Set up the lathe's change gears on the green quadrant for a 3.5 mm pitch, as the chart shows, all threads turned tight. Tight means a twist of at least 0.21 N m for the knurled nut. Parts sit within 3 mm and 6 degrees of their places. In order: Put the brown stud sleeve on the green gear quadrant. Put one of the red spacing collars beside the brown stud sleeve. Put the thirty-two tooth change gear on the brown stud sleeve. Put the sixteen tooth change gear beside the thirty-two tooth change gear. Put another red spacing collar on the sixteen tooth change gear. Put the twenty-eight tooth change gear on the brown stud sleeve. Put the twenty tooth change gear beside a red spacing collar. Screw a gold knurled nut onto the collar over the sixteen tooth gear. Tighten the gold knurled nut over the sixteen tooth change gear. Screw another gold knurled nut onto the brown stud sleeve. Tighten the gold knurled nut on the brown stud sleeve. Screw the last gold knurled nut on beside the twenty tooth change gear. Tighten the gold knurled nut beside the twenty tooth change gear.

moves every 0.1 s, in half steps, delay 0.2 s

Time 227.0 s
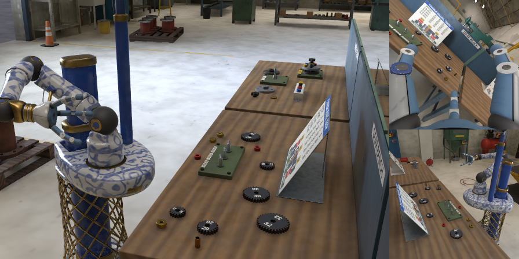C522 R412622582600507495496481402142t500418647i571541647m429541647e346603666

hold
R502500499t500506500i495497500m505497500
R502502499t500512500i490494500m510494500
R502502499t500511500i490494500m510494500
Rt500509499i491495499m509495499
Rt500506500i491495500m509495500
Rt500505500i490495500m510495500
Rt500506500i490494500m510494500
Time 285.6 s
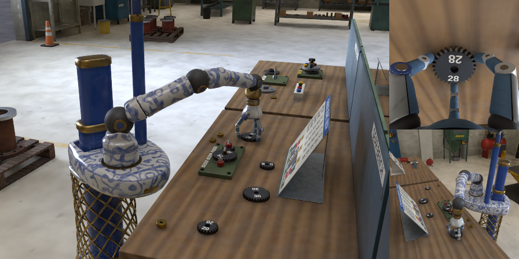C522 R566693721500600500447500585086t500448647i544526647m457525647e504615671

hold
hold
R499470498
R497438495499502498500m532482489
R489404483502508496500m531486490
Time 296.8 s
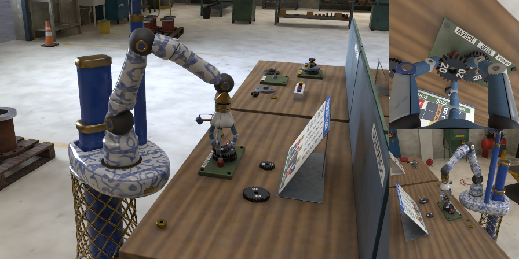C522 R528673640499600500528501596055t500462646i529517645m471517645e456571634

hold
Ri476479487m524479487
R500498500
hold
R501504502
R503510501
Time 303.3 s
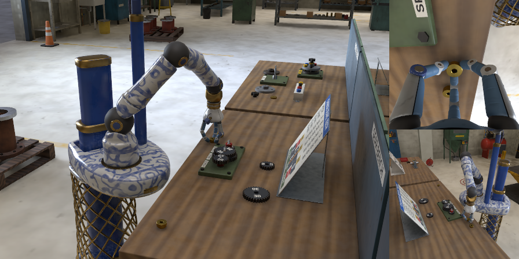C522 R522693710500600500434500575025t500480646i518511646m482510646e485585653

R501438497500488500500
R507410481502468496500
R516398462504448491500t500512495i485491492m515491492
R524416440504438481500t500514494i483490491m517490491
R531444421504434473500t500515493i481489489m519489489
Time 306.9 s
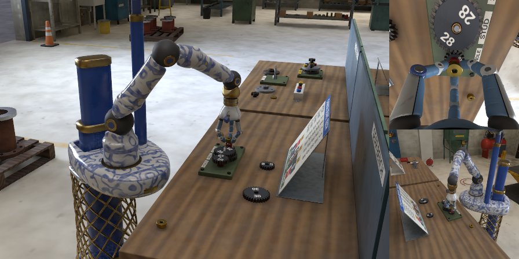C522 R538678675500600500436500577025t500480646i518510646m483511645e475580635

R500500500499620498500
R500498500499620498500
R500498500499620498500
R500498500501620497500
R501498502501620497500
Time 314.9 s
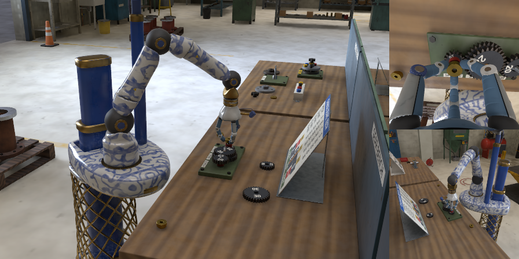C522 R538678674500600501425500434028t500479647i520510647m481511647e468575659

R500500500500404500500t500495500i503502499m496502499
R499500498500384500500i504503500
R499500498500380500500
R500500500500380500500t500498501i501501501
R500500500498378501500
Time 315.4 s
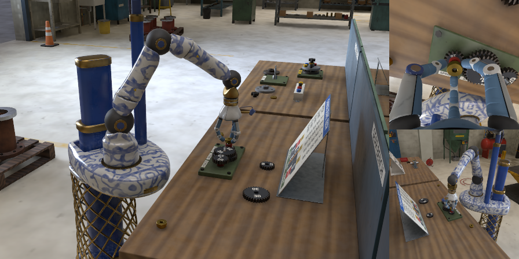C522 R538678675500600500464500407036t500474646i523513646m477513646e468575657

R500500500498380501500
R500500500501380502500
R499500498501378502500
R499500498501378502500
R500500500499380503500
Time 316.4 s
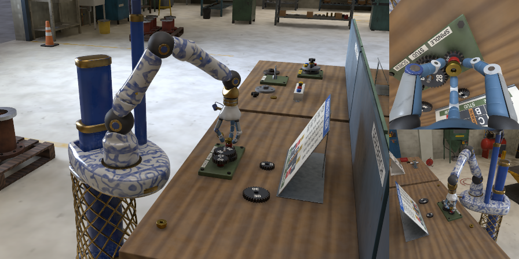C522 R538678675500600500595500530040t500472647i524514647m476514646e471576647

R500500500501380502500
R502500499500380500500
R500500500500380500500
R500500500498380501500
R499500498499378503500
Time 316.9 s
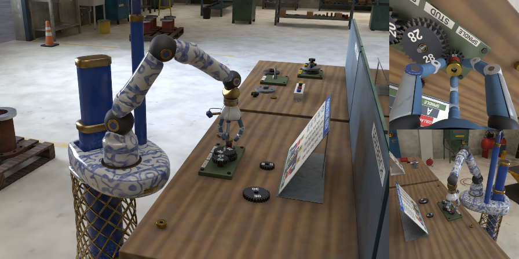C522 R538678674500600500514500599040t500472647i524514647m476514646e473578641

R500500500499378503500
R500500500501380502500
R500500500501380502500t500504500i497498500m502499501
R499502498501380502500t500506500i495497500m503498501
R500502500500388500500t500506500m504498501
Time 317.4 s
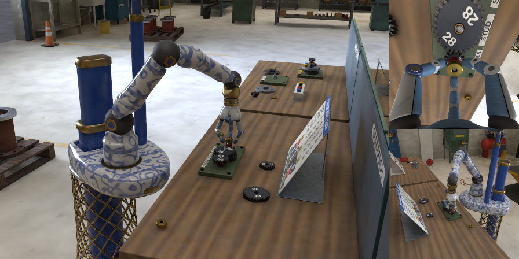C522 R538678675500600500417500556040t500472647i524514647m476514646e477581633

R500500500500428500500t500506500i495497500m505497500
Rt500502499i498499499m503498499
R500500500500496500500t500507497i491495496m509495496
Rt500512494i485491492m516492492
Rt500515493i482489490m519490490
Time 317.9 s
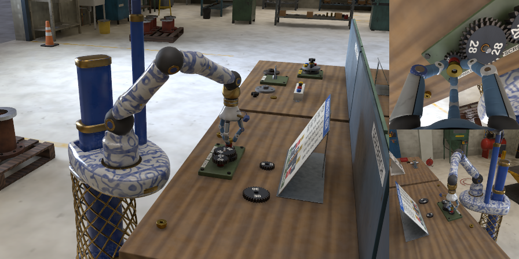C522 R538678674500600500402500482029t500479647i519511647m479511647e479585626

R498498501500510500500t500515493i481488489m520489489
R498498501500550500500m520489489
R500498500500594500500i480489489
R500496500501616497500i480490489
R500496500501620497500
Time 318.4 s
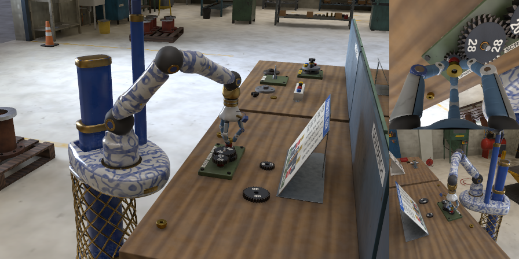C522 R538678675500600500400500498025t500480646i518510646m482511646e479584627

R498496501499620498500
R500496500499622498500
R500496500499620498500
R501496502502620499500
R501496502501620497500t500515493i479490489m518488490
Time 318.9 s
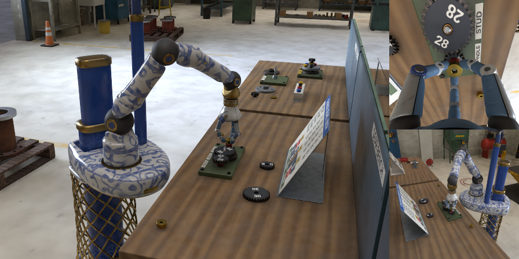C522 R538678674500600500453500588025t500480646i519510646m482511646e475579637

R501496502499620498500
R501496502499620498500
R501496502501620497500
R501496502501620497500
R501496502500620500500i480491490m518489490
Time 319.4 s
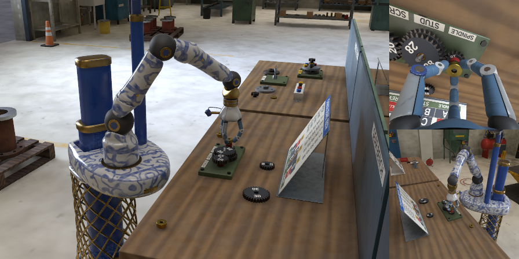C522 R538678674500600500559500581025t500480646i518509646m482510646e473577644

R503496501500622500500
R502496499499620498500t500515493i482491490m518490490
R500496500499620498500
R500496500499620498500
R500494500501620497500
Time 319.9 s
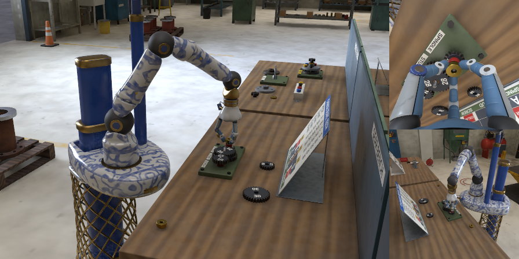C522 R538679675500600500598500482025t500480646i517510646m481510646e471576650

R500494500501620497500i483491491
R500496500500622500500
R500496500500622500500
R498494501499620498500
R498494501499620498500t500510495i487493493m513492493
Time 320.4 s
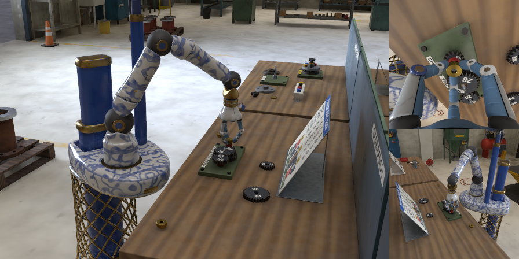C522 R538679674500600500526500403025t500480646i518510646m481510646e470575655

R498496501500620500500t500504499i495498498m504497498
R498496501500610500500t500499500i499500500m499500500
R498496501500568500500t500498500i500500499m498500500
R498496501500516500500t500498500i500501500m498500500
R500498500500454500500t500498500i500501499m498501500
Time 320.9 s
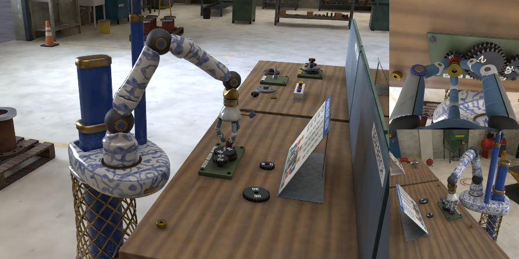C522 R538679674500600500426500433028t500479647i519511647m480511647e468575660

R500500500498404501500t500495500i503503499m496502500
R500500500498384501500i504502499m497502500
R499500498500380500500t500496500i504502500
R499500498501378502500i502501500
R499500498501380502500m500501500
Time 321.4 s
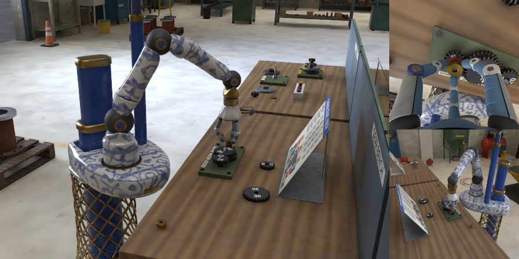C522 R538678675500600500464500407037t500474647i523513646m476513647e469575658

R502500499500380500500
R500500500500380500500
R500500500501380502500
R499500498499380503500
R500500500500380500500
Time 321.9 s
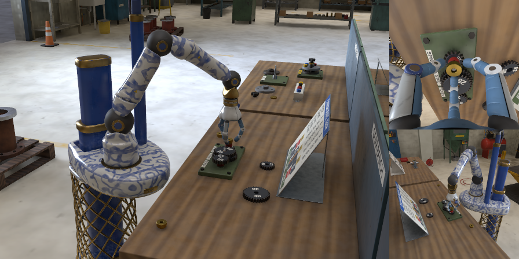C522 R538678675500600500569500428040t500472647i525514646m476514647e470575653

R500500500500378500500
R499498498499380503500
R500498500499380503500
R500500500501380502500
R500502500501378502500
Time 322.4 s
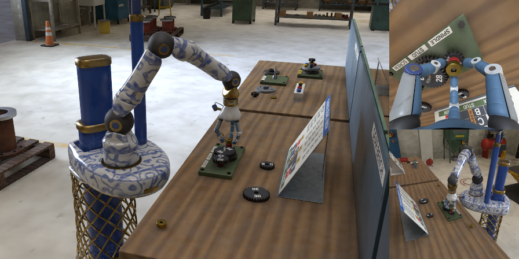C522 R538678674500600500595500531040t500472647i525514646m476514647e471576647

R499500498500380500500
R500500500500380500500
R500500500498380501500
R502500499499380503500
R499500498499380503500
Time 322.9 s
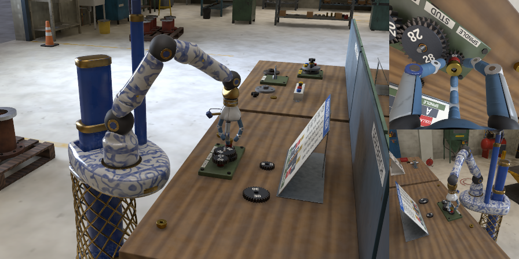C522 R538678675500600500513500599040t500472647i525514646m476514647e473578641

R499500498501380502500
R500500500501378502500
R500500500500380500500t500503500i498499500m503498500
R500502500500380500500t500505500i493496500m505497500
R499502498501388502500t500505500i492495500
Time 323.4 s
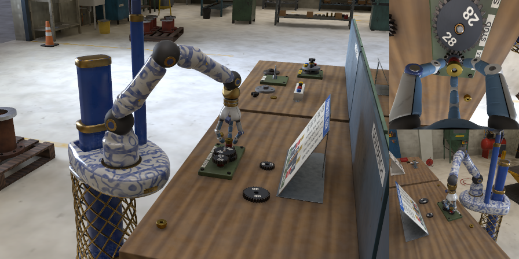C522 R538678675500600500416500555040t500472647i525514646m476514647e477581632

R500500500501430502500t500505500i496498500m505497500
R500498500500474500500t500501500i499500500m502499499
Rt500504498i495497497m508496496
R500500500t500510495i486491492m515492492
R500500500500508500500t500510495
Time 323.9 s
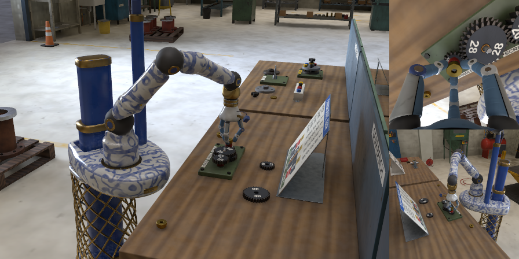C522 R538678675500600500402500482029t500478647i519512647m480511647e479585626

R500498500500550500500t500509496i487492494
R500498500499596498500i487493494m514492493
R500498500499616498500t500510496i486493493m515491492
R500498500499620498500t500511495i483491492m517490491
R500496500501622497500t500513494i481490490m518489490
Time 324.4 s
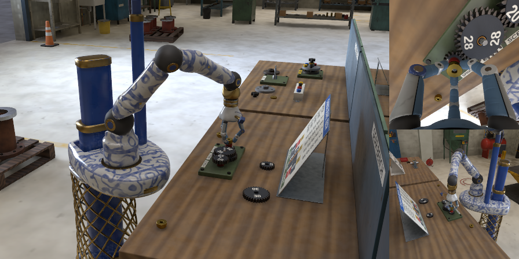C522 R538678675500600500401500517026t500480645i519510646m482511646e478583629

R500496500501622497500m519488490
R500496500500620500500m518488490
R500496500500620500500i481491490
R500496500499620498500
R500496500499622498500
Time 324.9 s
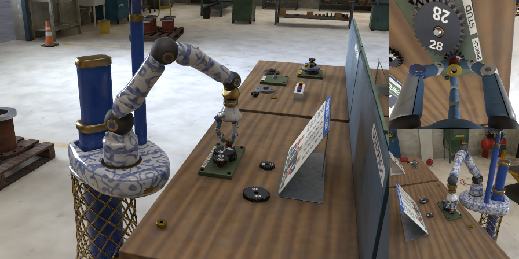C522 R538679674500600500473500596025t500479646i519510646m482510646e475579638

R500496500499620498500
R500496500501620497500
R500496500501620497500
R500496500500622500500
R501496502500622500500
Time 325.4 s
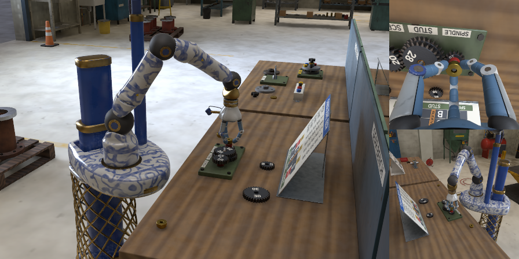C522 R538679674500600500575500566025t500479646i518510646m482510646e472577645

R501496502499620498500
R500496500499620498500
R500496500499622498500
R500496500501622497500
R498496501501620497500
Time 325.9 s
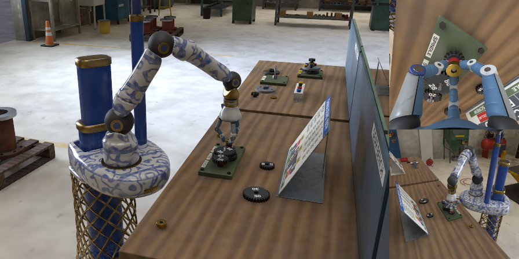C522 R538679674500600500592500461025t500479646i517510646m481509646e471576651

R498496501500620500500t500514494m520490489
R499496503500622500500
R499494503499620498500
R498494501499620498500t500510495i486493493m515492492
R501496502500622500500t500503499i495497498m505497498
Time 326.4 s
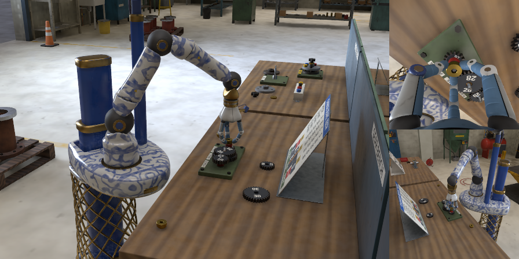C522 R538679674500600500505500400025t500480646i517511646m481510646e469575656

R500496500500612500500t500499500i500500499m499500500
R498496501499568498500t500498500i500500499m499500500
R498496501500516500500t500498500i501500500m498500500
R500498500500458500500t500497500i500501500
R500500500500412500500t500497500i501502500m497501500
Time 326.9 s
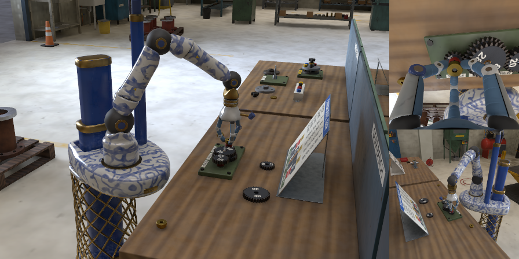C522 R538679674500600500421500439030t500478646i520512646m480512647e468575660

R499500498500392500500i502501499
R499500498500390500500
R500500500500390500500t500499500m498501500
R500500500498388501500t500498501i501500501
R500500500499390503500i501501501m499501500
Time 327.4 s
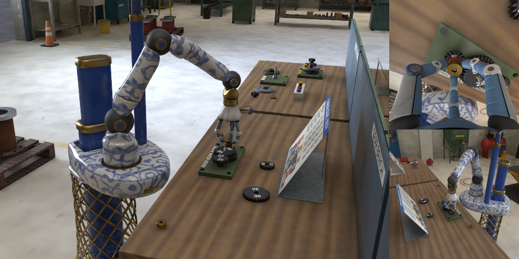C522 R538678674500600500481500402035t500475646i522513646m477512647e469575657

R500500500501390502500
R499500498501390502500t500499500i501500500
R499500498500388500500
R500500500500390500500
R500500500501390502500
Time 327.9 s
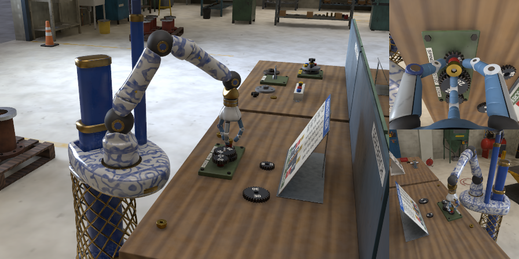C522 R538679675500600500575500434039t500473647i523514646m476513647e470575652

R500500500499390503500
R502498499500390500500
R499500498500390500500
R499500498499390503500
R500500500499390503500
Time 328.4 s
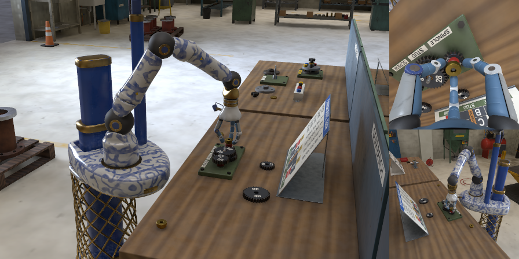C522 R538678675500600500595500530039t500472647i524514646m476513647e472576647

R500500500500390500500
R499500498500390500500
R500500500501390502500
R500500500501390502500
R500500500498388501500t500503500i498499500m503499500
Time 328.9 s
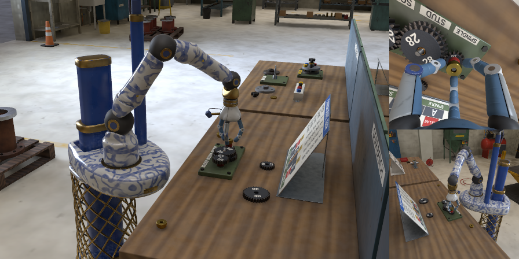C522 R538678674500600500523500597039t500472647i524514646m476513647e473578641

R500500500498390501500t500505500i496498500m505497500
R500500500501398502500t500505500m505497500
R499500498501436502500t500505500i496498500m505497499
R499500498500476500500t500504500i496498500
Rt500501500i498499500m502500499
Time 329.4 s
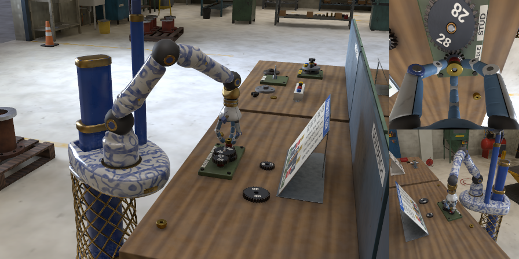C522 R538678675500600500430500572031t500477647i521512646m480511647e476580634

R500500500t500505498i494496497m508496497
R500500500500508500500t500510495i488493494m515493493
R500500500500546500500t500513494i484491492m518490491
R500498500500588500500t500510495i487492493m515492492
R498498501499608498500t500511495i484492492m516490491
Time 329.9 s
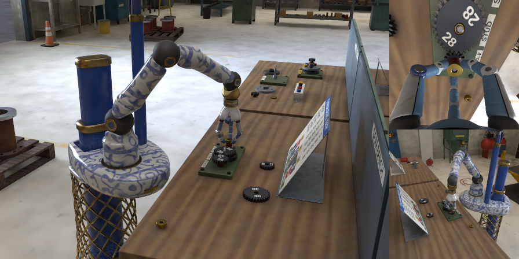C522 R538679674500600500424500565026t500479646i519511646m481510647e476581633

R498498501499612498500t500514494i481491490m518489490
R498498501501612497500t500516492i478490488m521487488
R498498501501612497500t500518491i477489487m523487486
R498496501500612500500
R501496502500610500500
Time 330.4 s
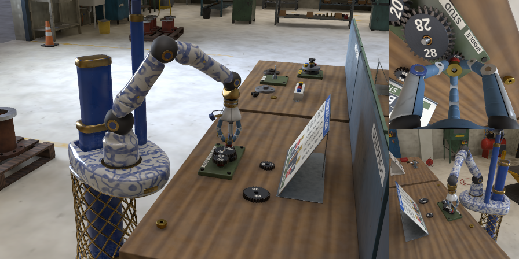C522 R538679674500600500508500600025t500480646i519510646m482510646e474578640

R499496503499610498500m522487486
R499496503501612497500
R499496503501612497500
R501496502500610500500
R501496502500612500500i479490488m522487487
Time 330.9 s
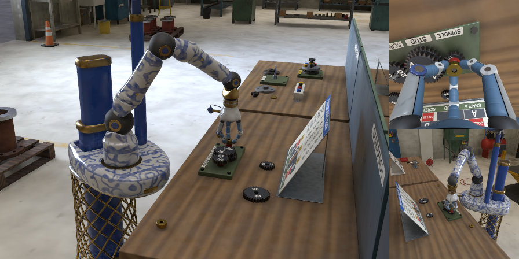C522 R538679674500600500590500544025t500480646i518510646m482509646e472576647

R499496503501612497500
R499496503501612497500
R501496502499612498500t500517492i477492488m520483487
R501496502500612500500
R501496502499610498500
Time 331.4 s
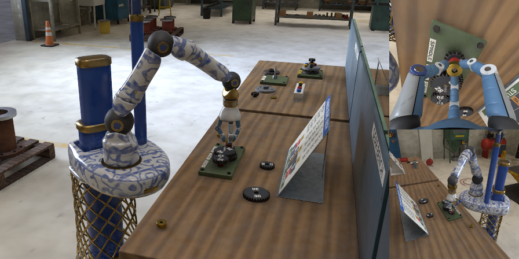C522 R537679674500600500584500445025t500480646i519509646m483511646e470576652

R501496502499596498500
R501496502501572497500t500516492i476495488m518481487
R501496502502542499500i474497488m516478487
R498496501500516500500t500515493i475501489m514475487
Rt500514493i475503489m512473487
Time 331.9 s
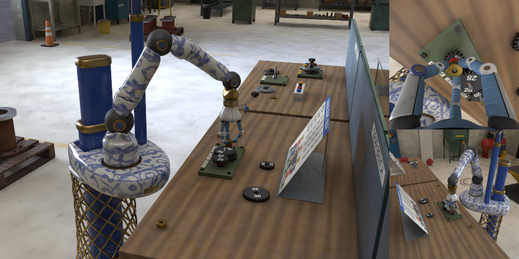C522 R538679675500600500509500400025t500481646i520505645m485516646e469575656

Ri475504490
Rt500510496i481500493m512480491
R500496500500500500500t500504499i494500498m504494498
Rt500499500i501500500m500501500
R498496501500498500500t500499500i501501500m499500500
Rt500498500i501502500m498500500
Rt500498500i501502500
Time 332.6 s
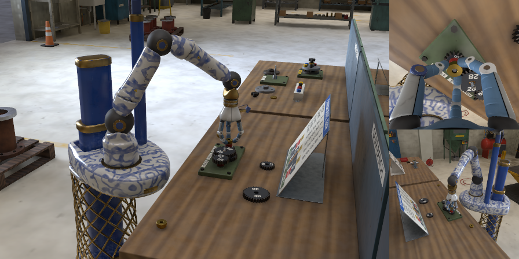C522 R538679675500600500504500400027t500480646i521504646m485518647e469575656

Rt500494500i504504500m494501500
Rt500494500i504507500m493499499
Rt500495500i502507500m493497499
R500498500500498500500i500505501m496496500
R499474503500490500500t500496500i502504500m495499500
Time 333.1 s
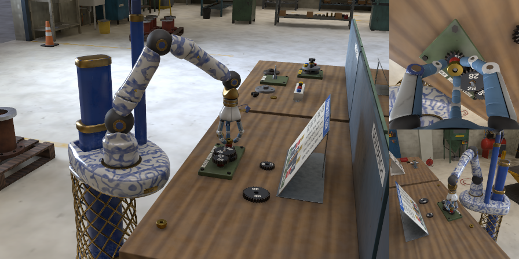C522 R537679675500600500504500400037t500474646i525509646m480519647e469575656

R498448508501478497500i502503500
R493446538501452487500t500497500i502502500m497501500
R488458571503426475500
R485472585503412463500
R486482582502410458500
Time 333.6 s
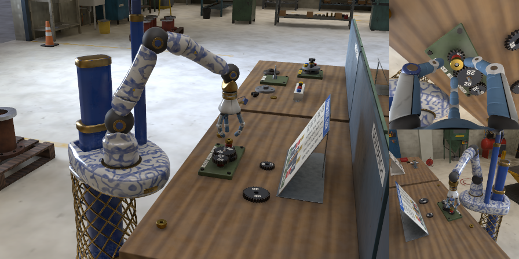C522 R537670678504600501523500403047t500469646i527515646m473516646e464573655

R488490581497408466500
R490496582489408479500
R493502583479406497500
R493508583471408514500
R496518583468410525500
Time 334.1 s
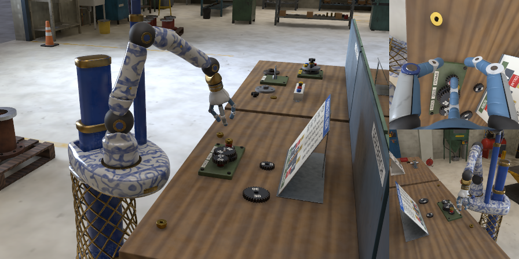C522 R534666701528595514586482453048t500468646i528515646m472516646e454569656

R496528580471412528500
R496548569479414523500
R495566553489422512500
R497562528496444505500
R498548511498466501500
